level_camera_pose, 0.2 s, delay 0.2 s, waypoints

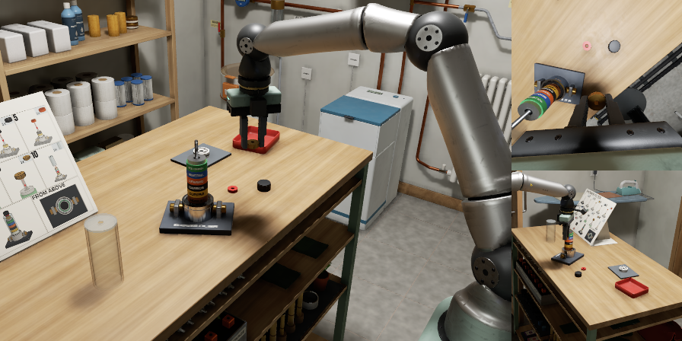R 6 472 1051, 0 100 0, 96 0 28, 28. Camera 651, 1 46 89, 100 -3 0
R501618513500600500596500528028

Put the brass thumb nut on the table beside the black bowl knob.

R509640516500600500600500509000
